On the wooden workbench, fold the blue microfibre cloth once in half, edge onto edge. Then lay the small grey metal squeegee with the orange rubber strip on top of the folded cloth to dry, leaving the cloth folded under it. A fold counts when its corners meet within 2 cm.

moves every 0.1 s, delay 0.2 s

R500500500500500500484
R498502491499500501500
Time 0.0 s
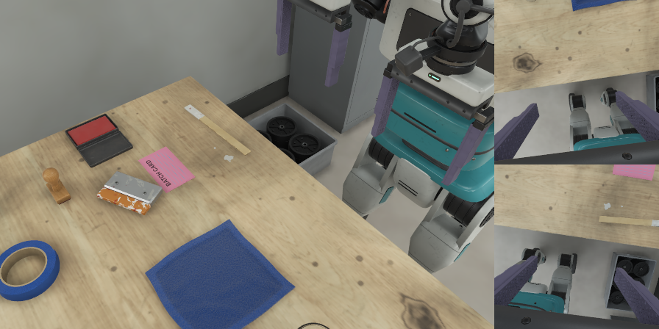C546 R529622433500600500437500578128e509567504 L566624373500600500437500578128e627570330

R494505478498500502461
R490509463497500504500
R487512450496500505479e499494463
R485516444495500506500e501496459
R484518443494499506488e501500458
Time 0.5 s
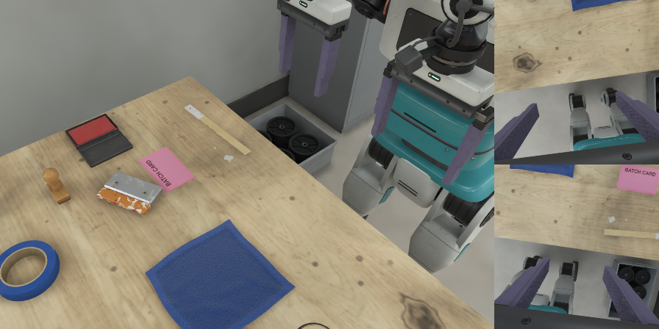C546 R525625421496600497437500578078e508566497 L566624373500600500437500578128e627570330

R484519443494499506500e502503458
R485520443494500506491e504505458
R485522444494500506500e505508459
R485522444494499507493
R485523444494499507500
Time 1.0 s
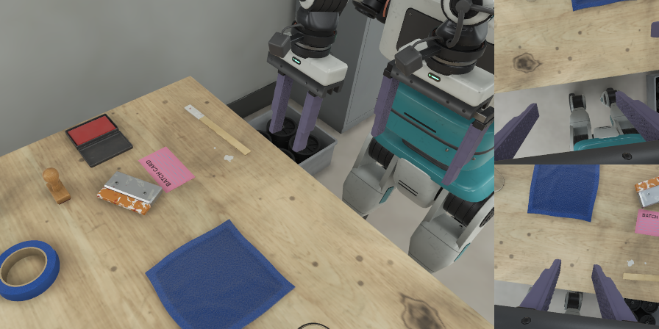C546 R516636387484598488437500578052e510567468 L566624373500600500437500578128e627570330

R485524445494500506496
R484525445494500506500
R484526445494499506497
R485527446494499506500
R486527447495500506500
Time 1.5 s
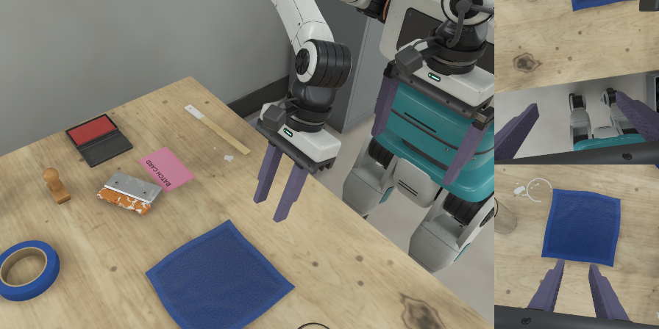C546 R508650357474594479436500577038e516578445 L566624373500600500437500578128e627570330

R487526452496500505500
R488523458496499504500
R490519468496499503500
R493515477
R496509486
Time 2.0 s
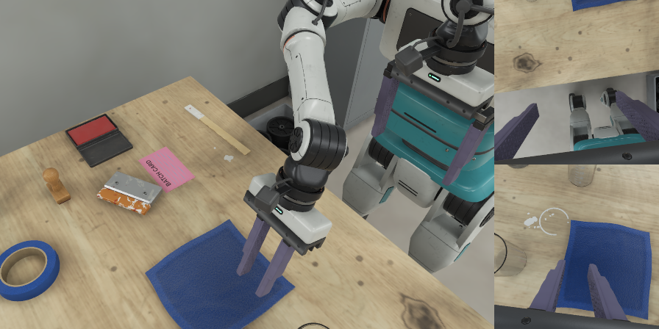C546 R501662334468591473436500577038e526592428 L566624373500600500437500578128e627570330

R498503494499500501500
hold
hold
R500502500
R500511499500501500500
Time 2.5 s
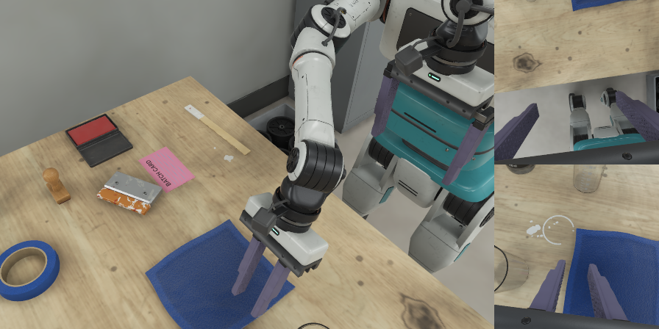C546 R500665329467590472435500576038e532598423 L566624373500600500437500578128e627570330

R499521499
R499525499
R500524500
R500519500
R500513500
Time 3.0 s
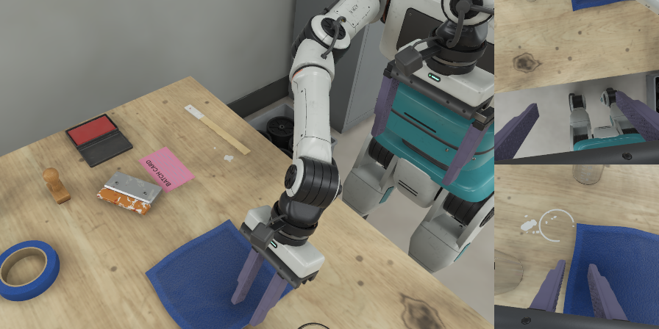C546 R500676329466590472436500577038e532604422 L566624373500600500437500578128e627570330

R500506500
hold
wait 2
R500502500500500500489
R499503501500500500479
R499503502
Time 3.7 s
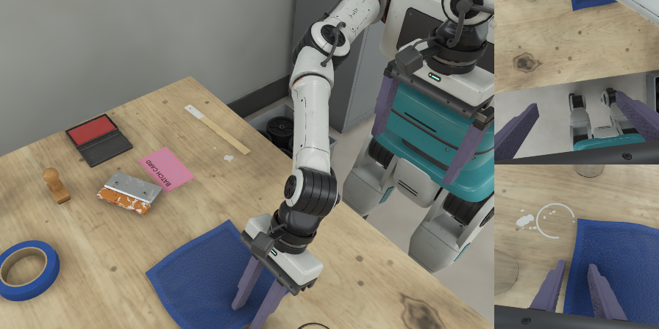C546 R500678329466590472436500577038e533606422 L566624373500600500437500578128e627570330

R498502503500500499471
R497502503
R499503502500500499500
R499503502
hold
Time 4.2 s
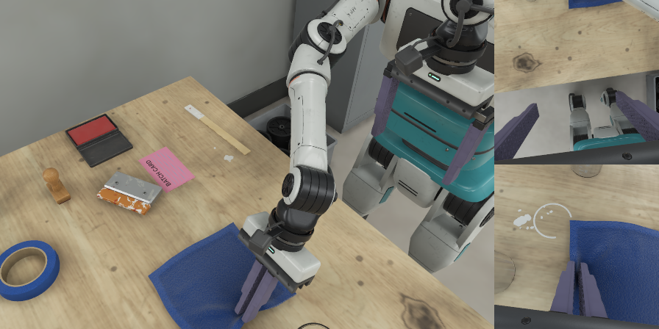C546 R499678330466590472436500577008e531605423 L566624373500600500437500578128e627570330

hold
R500503501501500500495
hold
hold
hold
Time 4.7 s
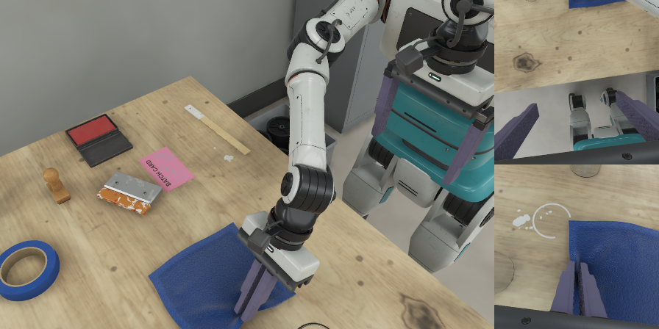C546 R498678330466590472436500577008e531605423 L566624373500600500437500578128e627570330

hold
hold
R501503501
R500499502
R498494503500500499500
R496487506499500498500
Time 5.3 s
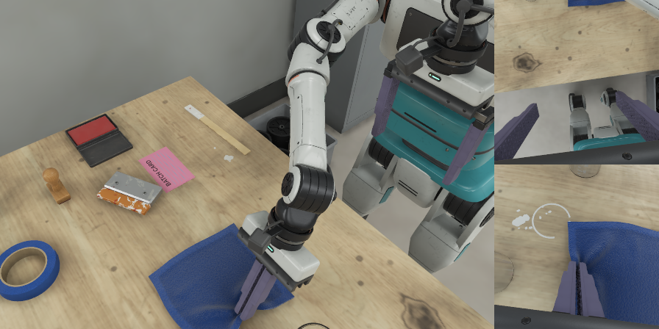C546 R498678331465590472436499577004e530605423 L566624373500600500437500578128e627570330

R493481509498500498500
R488478514497500497500
R484479519496500496500e473478528
R481484522495500495500
R481490524495500495500
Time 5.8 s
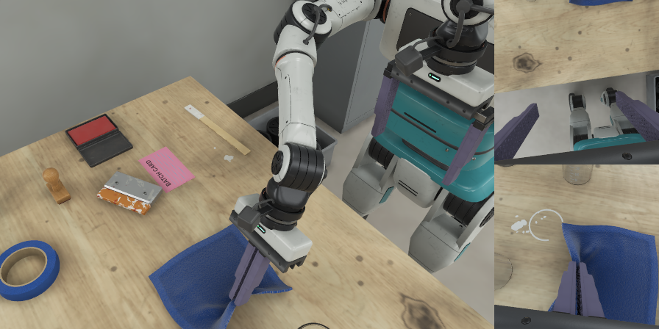C546 R494669336469590468436505577004e520595433 L566624373500600500437500578128e627570330

R480496524495500495500
R480502523495500495500
R482508521495500496500
R484512520495500496500
R486516517496500496500
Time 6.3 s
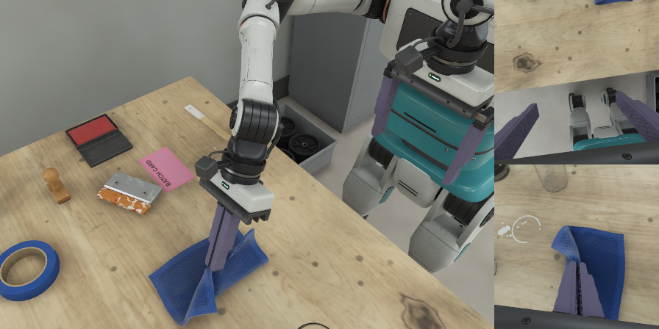C546 R483667349476588460437518576004e506593451 L566624373500600500437500578128e627570330

R488517514497500496500
R491515511498500498500
R494511508
R497506504
R499503501
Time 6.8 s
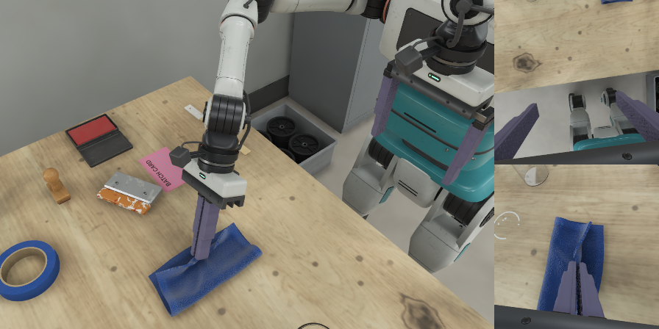C546 R477674357481587454438526574004e501598460 L566624373500600500437500578128e627570330

hold
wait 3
R500500500500500500520
hold
hold
hold
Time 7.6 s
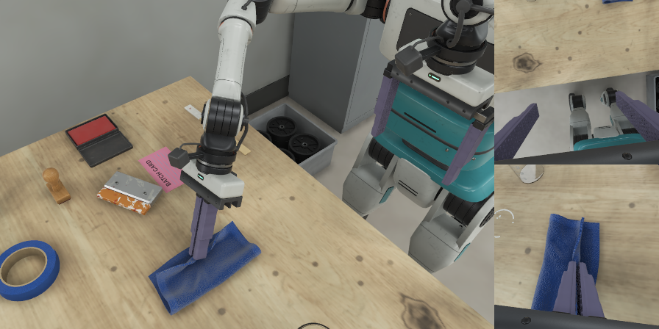C546 R476676357481587455438525574004e501599460 L566624373500600500437500578128e627570330

hold
hold
R499497501
R496491505500501499500
R491484510501504498511
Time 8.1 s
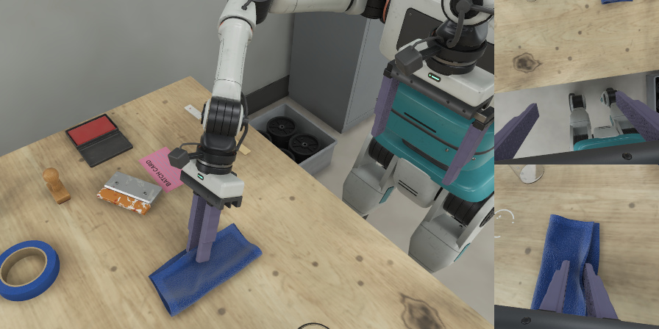C546 R476675358481587454438525574024e501598460 L566624373500600500437500578128e627570330

R485479516504510497500
R478477522507517496529
R472479529509524496500
R467483534511529496540e508486487
R464488536511531497533e509491482
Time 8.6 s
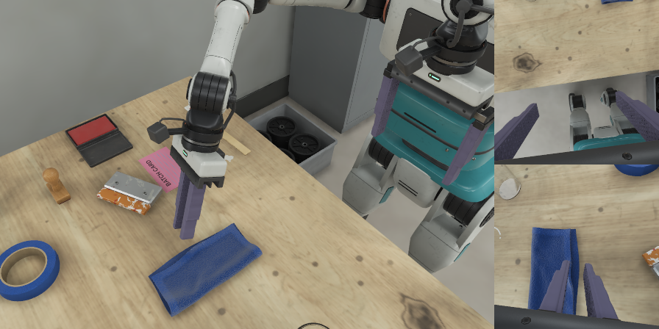C546 R467665368476592468460521589039e502592462 L566624373500600500437500578128e627570330

R463494536510532499530e510496480
R461499538510532502500e510504478
R462502538509530504511
R466506533507525504500
R472508527505518504503
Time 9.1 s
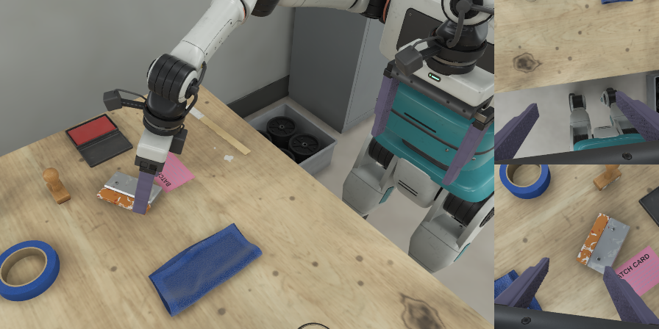C546 R446662389468595502519504598101e506592451 L566624373500600500437500578128e627570330

R481510519503511504500
R488508512502506503500
R494504505
hold
hold
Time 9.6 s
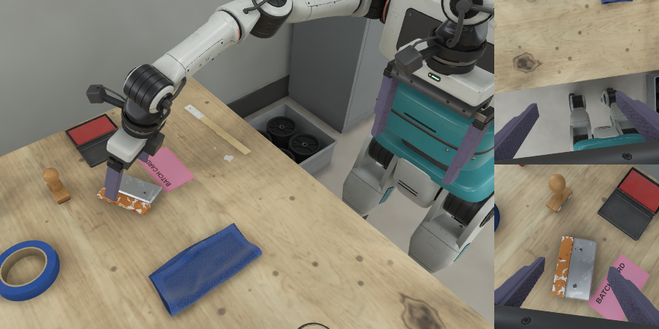C546 R437666398466593514538500592104e508599446 L566624373500600500437500578128e627570330

R499511500
R498521500500501500500
R498525501
R498523501
R498518501
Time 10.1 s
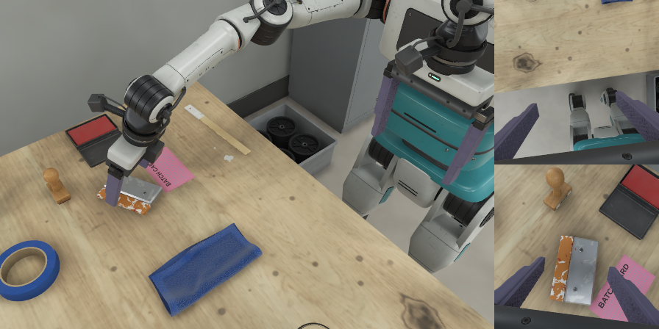C546 R436673398466593515539500592104e509603445 L566624373500600500437500578128e627570330

R500513500
R500506499
hold
R500500500
R500500500500500500460
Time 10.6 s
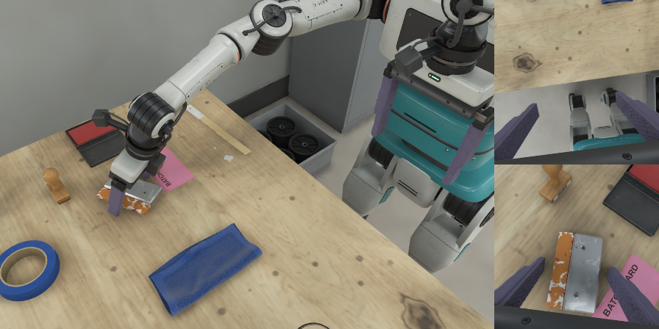C546 R436679398466593515539500592104e509607444 L566624373500600500437500578128e627570330

R500500500500500500460
R500500500500500500460
hold
R500500500500500500460
R500500500500500500460
R500500500500500500490
R500500500500500500490
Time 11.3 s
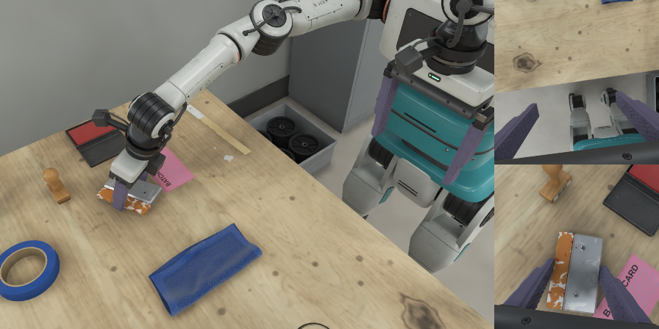C546 R436679398465593515539500592074e509607444 L566624373500600500437500578128e627570330

R500500500500500500490
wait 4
R502493498500499500500
R505485495500497499500
R512477487500491498500
R522474478500484498500
R532477468500477497500
R540482461499472497500
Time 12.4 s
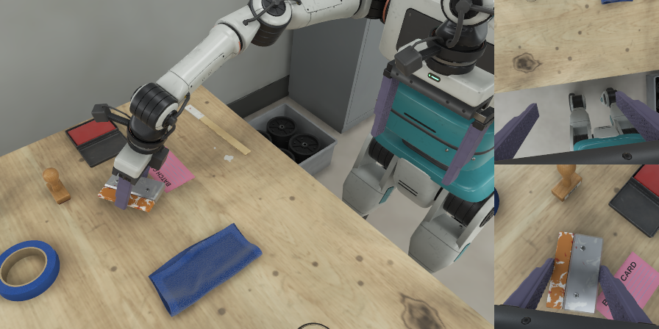C546 R441670392466593510526499597074e508599447 L566624373500600500437500578128e627570330

R542488457499470498500
R542493458499470498500
R543498457499470499500
R541501458499471501500e508495491
R538504462498473503500
